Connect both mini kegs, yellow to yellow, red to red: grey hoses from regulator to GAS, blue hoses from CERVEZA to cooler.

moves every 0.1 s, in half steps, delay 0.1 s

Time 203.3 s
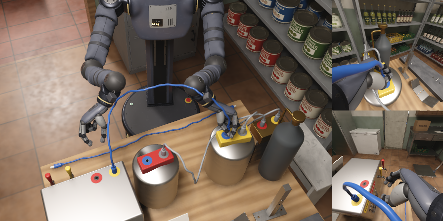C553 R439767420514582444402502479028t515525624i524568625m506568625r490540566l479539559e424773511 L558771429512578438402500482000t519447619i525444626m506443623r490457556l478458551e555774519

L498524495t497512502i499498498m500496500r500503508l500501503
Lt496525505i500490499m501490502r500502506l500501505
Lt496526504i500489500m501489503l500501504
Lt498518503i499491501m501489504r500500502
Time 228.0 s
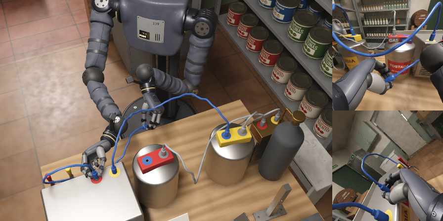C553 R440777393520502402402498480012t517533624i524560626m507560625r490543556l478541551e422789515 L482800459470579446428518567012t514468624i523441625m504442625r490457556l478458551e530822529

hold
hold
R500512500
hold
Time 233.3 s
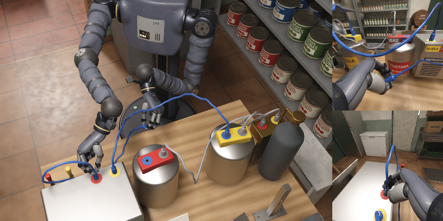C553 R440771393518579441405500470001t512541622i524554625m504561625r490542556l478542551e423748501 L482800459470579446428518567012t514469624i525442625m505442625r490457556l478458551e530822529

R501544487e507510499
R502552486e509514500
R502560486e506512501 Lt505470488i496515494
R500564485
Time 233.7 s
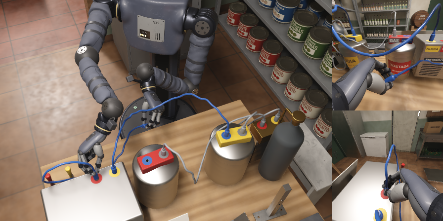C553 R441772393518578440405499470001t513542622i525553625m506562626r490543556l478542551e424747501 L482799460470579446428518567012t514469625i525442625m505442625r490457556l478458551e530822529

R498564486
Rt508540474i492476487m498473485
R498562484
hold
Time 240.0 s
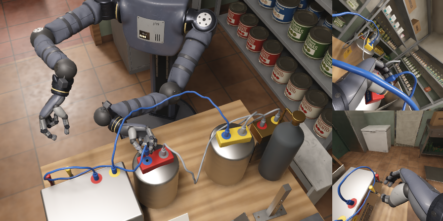C553 R410756420533578446409512461029t515525624i524569625m506569625r490540566l479539559e378740522 L484764407535503406406500465012t514469625i524442625m505442625r490457556l478458551e506782487

L500526500
L500512500
L499504502500500500500
hold
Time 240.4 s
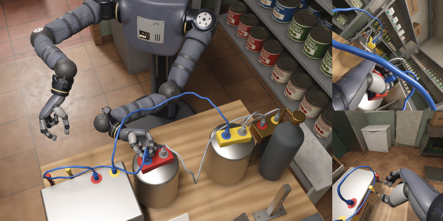C553 R410756420533578447409512461029t515525624i524569625m506569625r490540566l479539559e378741522 L484768407536499407407499464012t514469625i525442625m505442625r490457556l478458551e505781487

hold
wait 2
Lt506469488
L503500499
hold
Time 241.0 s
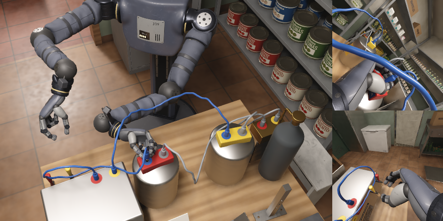C553 R410756420533578447409512461029t515525624i524569625m506569625r490540566l479539559e378740522 L484768407537499407407499463012t514469625i525442625m505442625r490457556l478458551e505781487

hold
hold
L500502500
L500508500
L500510500
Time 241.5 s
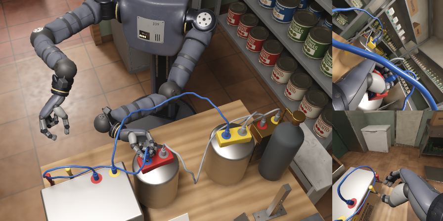C553 R410756420533578446409512461029t515525624i524569625m506569625r490540566l479539559e378740522 L485769407537499407407499463012t515469625i525442625m505442625r490457556l478458551e506781487

L500510500i496516493
L502512501
L504510502
L502506501
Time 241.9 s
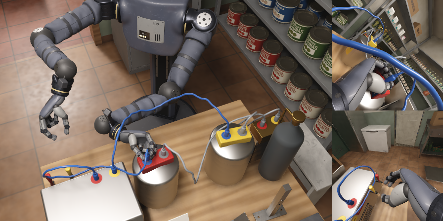C553 R410756420533578447409512461029t515525624i524569625m506569625r490540566l479539559e378740522 L485771407537499407407499463012t516469625i524442625m505442625r490457556l478458551e505782488

L499506502
L496508498
L497508497t503470487
L498508495
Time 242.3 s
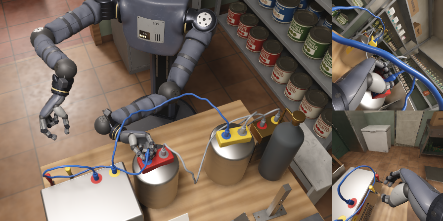C553 R410756420533578446409512461029t515525624i524569625m506569625r490540566l479539559e378740522 L484772407537498407407499463012t517468625i524441625m505442625r490457556l478458551e505782488

L501508494
L501510494
L501512498t502471488
hold
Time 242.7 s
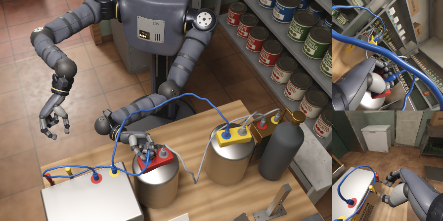C553 R410755420533578446409512461029t515525624i524569625m506569625r490540566l479539559e378741522 L485772407537498407407499463012t517468624i524441625m505442625r490457556l478458551e505782488

hold
hold
L499506497
L499508497501500498500t501471488
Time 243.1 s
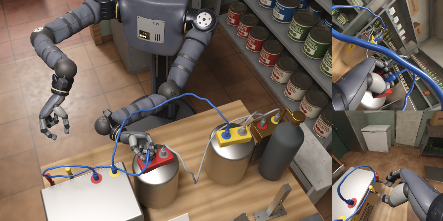C553 R410756420533578446409512461029t515525624i524569625m506569625r490540566l479539559e378741522 L485773407537498407407499463012t516468624i524441625m505442625r490457556l478458551e505782488

L496510498500500496500
hold
L497512497
hold
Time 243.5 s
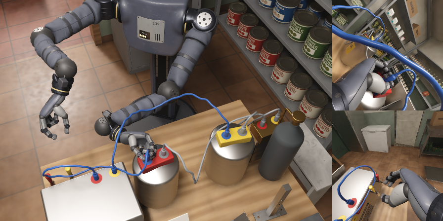C553 R410755420533578446409512461029t515525624i524569625m506569625r490540566l479539559e378740522 L484773407537497407407501463012t516468624i524441625m505441626r490457556l478458551e504782489

hold
L499512497
hold
hold
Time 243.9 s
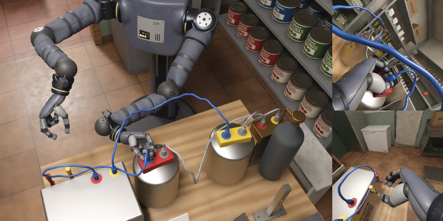C553 R410755420533578446409512461029t515525624i524569625m506569625r490540566l479539559e378740522 L484773407537497407407501463012t515468624i524441625m505441626r490457556l478458551e504783489

Le491510511
L497514497t501472488i496518492
hold
hold
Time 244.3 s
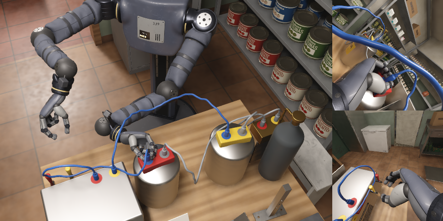C553 R410755421533578446409512461029t515525624i524569625m506569625r490540566l479539559e378741522 L485773407537497407407501463012t515467624i523441625m505440626r490457556l478458551e503784490

hold
Lt501473489m500516493
hold
hold
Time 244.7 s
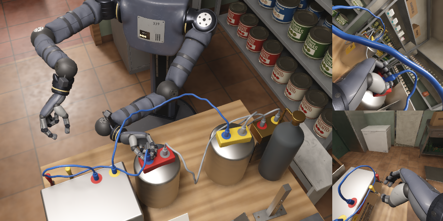C553 R410755421533578446409512461029t515525624i524569625m506569625r490540566l479539559e378741522 L485773407537497407407501463012t514467624i522440625m506440626r490457556l478458551e503784490

hold
hold
hold
hold
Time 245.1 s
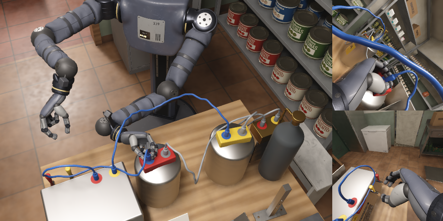C553 R410755421533578446409512461029t515525624i524569625m506569625r490540566l479539559e378741522 L485773408537497407407501463012t514466624i522440625m506439627r490457556l478458551e503784490

hold
Lt502475490m499518491
hold
hold
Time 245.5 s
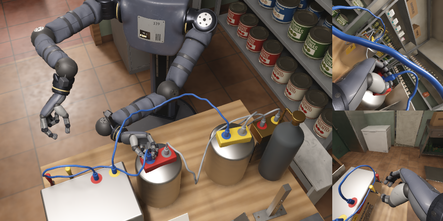C553 R410755421533578446409512461029t515525624i524569625m506569625r490540566l479539559e378741522 L486773408537497407407501462012t513465624i523439626m506438627r490457556l478458551e503784490

Lt505473488i498516494
hold
L490508493t502485495i499510497m500511496
L494500495t500499500i500502500m500502500
L493496497t500502501i499500500m499500500
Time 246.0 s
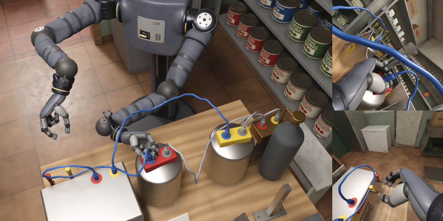C553 R410755421533578446409512461029t515525624i524569625m506569625r490540566l479539559e378741522 L485773408537497407407501463012t514464623i523438626m506436627r490457556l478458551e503784490

L495496498t500504500i499499499m499499499
L496494498503504499500t500505500i499499499m500499499e510498493
L496492498511506500500t500505500i500498499m500498499r500501502l500501501e519496487
L497488501520510505500t501504500m501500498r500501504l500501504e527496484
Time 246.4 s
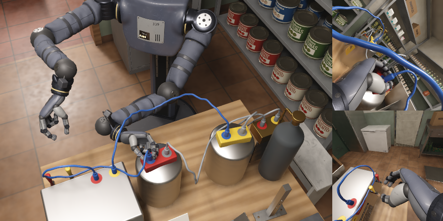C553 R409756420533578446409512461029t515525624i524569625m506569625r490540566l479539559e378741522 L485772407536498407407502464020t514468624i523434626m505432627r490457556l478458551e505785490

L500484500526514505500i501500499m501502498r500502507l500501503e532498482
R502500501 L502482501531514505500m501503498l501501505e529496484
L503482499534514507500t501501501i501502499m501504498r500500502e518496489
R499500502 L499482497534516507500m500504498r500500502l500500503e510496493
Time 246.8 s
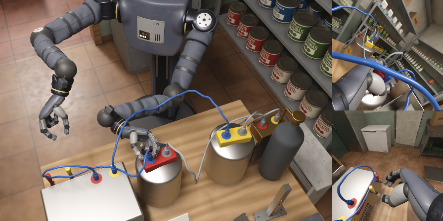C553 R410756420533578446409512461029t515525624i524569625m506569625r490540566l479539559e378740522 L485770407528517405404505473025t514471624i523432625m506432626r490460562l478460555e511784486

R497500501 L499482497533516504500i500501500r500500502l500500502e502496496
L499482497533514504500e497492497
L499484497532514506500m500504499r500500502e492490499
L499484497532516506500m500505499l501500501e487490499
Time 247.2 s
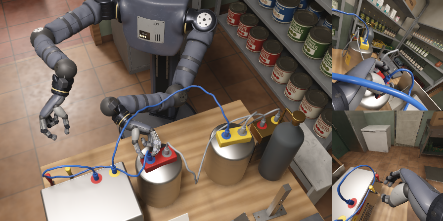C553 R410756420533578447409512461029t515525624i524569625m506569625r490540566l479539559e378741522 L485767407516542411401507485024t515472625i524434625m506432625r490460564l478460558e512783485

L499486497532516506500e485488500
L500488496532514506500r500500501l500501501e480484500
L498490495532514506500m500505498e475480502
L500494496531514505500e475482502
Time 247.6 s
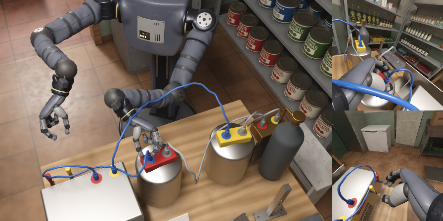C553 R410756420533578447409512461029t515525624i524569625m506569625r490540566l479539559e378741522 L484765406504563423400504498024t515472625i524434625m507434625r490460566l479461559e509780485

L499496497527512503500m500505499
L499500497521508503500m499504499l501500500e486486502
L500500500512504503500
L498502499505502502500
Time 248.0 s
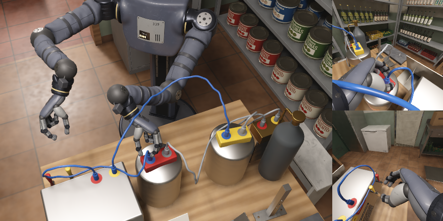C553 R410756420533578447409512461029t515525624i524569625m506569625r490540566l479539559e378741522 L484765406496577437400501508023t515472625i524434625m507434625r490460566l478461560e505776485

L498502499
L497502501500500500500
hold
Lm500504499
